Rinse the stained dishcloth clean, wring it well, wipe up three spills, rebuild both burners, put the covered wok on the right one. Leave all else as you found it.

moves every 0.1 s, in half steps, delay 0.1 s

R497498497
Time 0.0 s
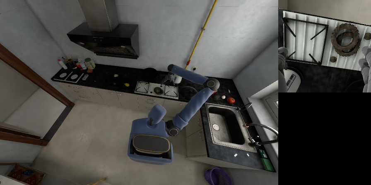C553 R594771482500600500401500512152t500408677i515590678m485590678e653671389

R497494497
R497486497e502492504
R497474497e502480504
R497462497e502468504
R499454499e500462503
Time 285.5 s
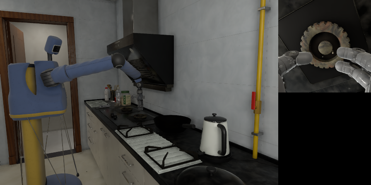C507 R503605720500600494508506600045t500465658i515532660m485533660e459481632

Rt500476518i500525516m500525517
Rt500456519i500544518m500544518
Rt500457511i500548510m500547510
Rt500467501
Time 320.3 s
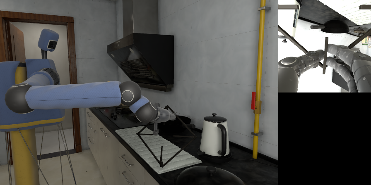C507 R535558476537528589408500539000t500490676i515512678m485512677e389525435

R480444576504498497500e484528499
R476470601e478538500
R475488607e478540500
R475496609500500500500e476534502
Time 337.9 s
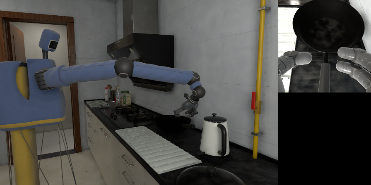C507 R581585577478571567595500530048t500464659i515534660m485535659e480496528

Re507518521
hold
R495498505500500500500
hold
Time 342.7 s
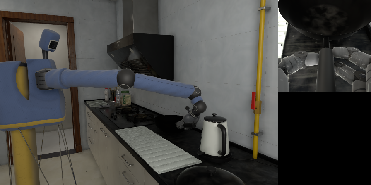C507 R581605577479569570596500528009t500482657i515523660m485503658e483512532

R494484501511500502500i500482492m500494497
R494476503511500502500
R494462503511500502500
R494440503
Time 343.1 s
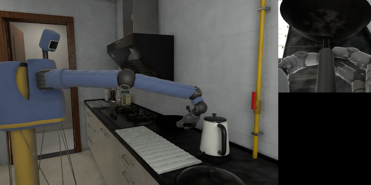C507 R581603577478566572596501528009t500482658i515523661m485503659e483513532

R490424504
R488418504
R479432518512504502500
R463456536513506504500e484506448
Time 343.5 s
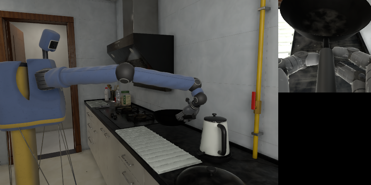C507 R580589577479566572596500528009t500482658i515523661m485503659e481504529

R453472548511506504500e478526425
R447484551511506504500e472542424
R444490556511506502500e470558426
R443490560512506502500i500481490m500495497e470556430
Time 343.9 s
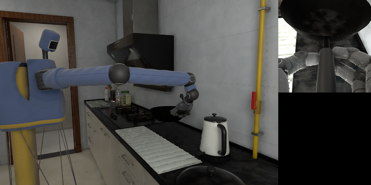C507 R572585587482566573597500524009t500482658i515523661m485503659e475505511

R437492565512508502500e467560432
R434490567513508504500e466556443
R434490569513508504500e468550450
R434492569512508502500e471550456
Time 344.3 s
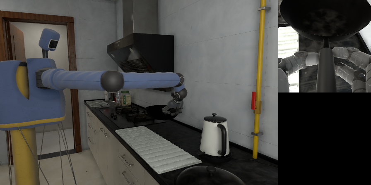C507 R560584601486566573598500518009t500482658i515523661m485503659e467514496

R436488571512508502500e472542464
R434488571514508502500e478540467
R434492571514508502500e477542471
R436490569512508502500e480534477
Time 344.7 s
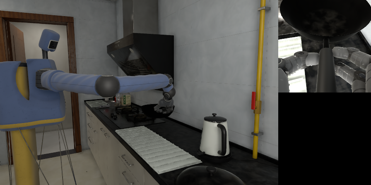C507 R547584615491566574599500512009t500482658i515523661m485503659e462520488

R434492571512508502500e485536482
R435490573512508502500e490534487
R436490571512508502500e490530489
R436490569512508502500e488530490
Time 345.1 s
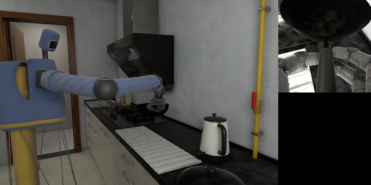C507 R535583629496567575600500506009t500482658i515523661m485503659e460523486

R436492569512508502500e491530493
R434490569512508500500e493526495
R436488569512508500500e496526499
R436490567512508500500i500481489m500496498e498528502
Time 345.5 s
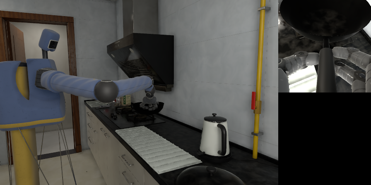C507 R522583644501566575600500499009t500482658i515523661m485503659e461526487

R438490569512508500500e501524506
R436490569512508500500e504524510
R434490569512508500500e506524515
R444490558512508500500e501526508
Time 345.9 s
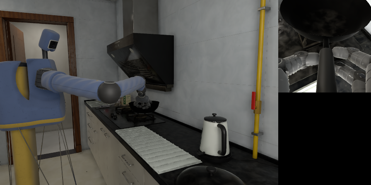C507 R509583658506566575600500493009t500482658i515523661m485503659e464528492

R456490543e499526504
R467492532512504500500e496528503
R469492531e493562505
R471490531514502498500e488596516
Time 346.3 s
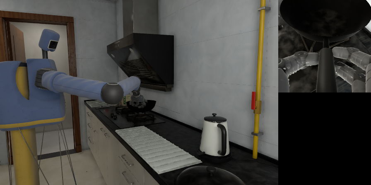C507 R501582667508566575599500489009t500482658i515523661m485503659e467531497

R474492528514504498500e481618517
R482492517e481584509
R489492508e483542497
R494492501514500498500
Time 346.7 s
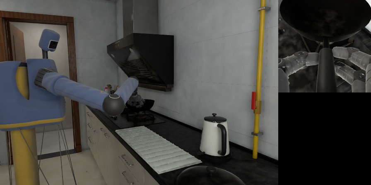C507 R497582672510565575599500487009t500482658i515523660m485503659e467547504

R496492501516500497500
hold
hold
R494494501512500498500t500514492i500480488m500497498
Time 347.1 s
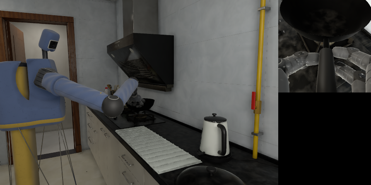C507 R497582672510563577599500487009t500482658i515523660m485503659e466549503

hold
R496498501514500500500
R498510500
R498522500
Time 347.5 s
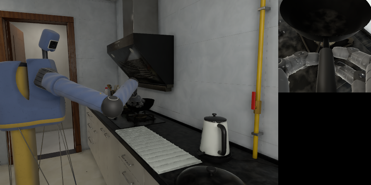C507 R497583672510562578599500487009t500482658i515523660m485503659e466549502

R498520502
R496518503
R496514501
R496510501510500498500
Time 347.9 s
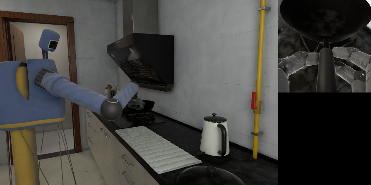C507 R497589672510562578599500487009t500482658i515523660m485503659e464553502

R498504500508500499500
R498502500
hold
R496494501510500498500
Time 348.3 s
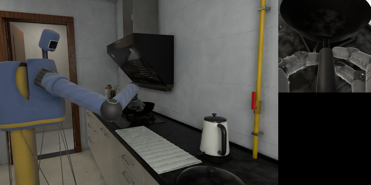C507 R497592672510563577599500487009t500482658i515523660m485503659e464554502

hold
R496492501
R496496503500500500500t500508496i500488494m500498499
Rt500501500i500499500m500499500
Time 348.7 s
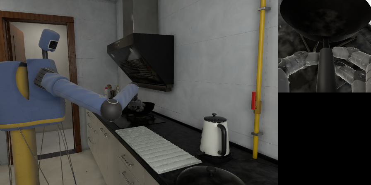C507 R497592672510564576599500487009t500482658i515523660m485503659e464554502

R496498503t500499500i500501500m500501500
Rt500497500i500502500m500503500
Rt500496499i500503499m500504499
Rt500493500i500506499m500512499
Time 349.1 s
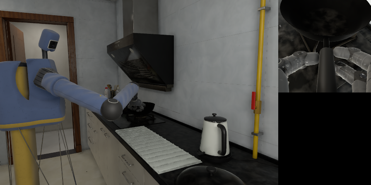C507 R497592672510564576599500487014t500479659i515526661m485505660e465553503

Rt500487501i500515506m500530500
Rt500488501i500516509m500530498
Rt500492501i500508504m500525498
Ri500498497m500507500
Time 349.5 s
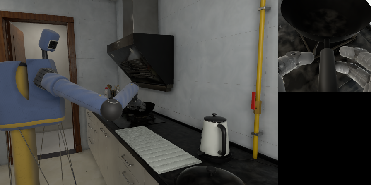C507 R497591672510564576599500487047t500467659i515541668m485532659e465554503

Rt500499500i500493492m500499501
Rt500500499i500494494m500495502
hold
hold
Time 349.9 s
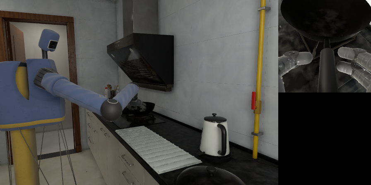C507 R497592672510563577599500487047t500465659i515534660m485535660e464554503

hold
hold
R498480500500496500500
R498462500500492500500
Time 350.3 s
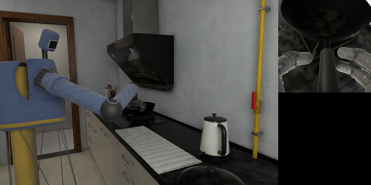C507 R497592672510563577599500487046t500465659i515534660m485533660e464554503

R498446500500488498500e511468502
R498442502500486500500e513464504
R498446502500488500500
R498460500500490500500
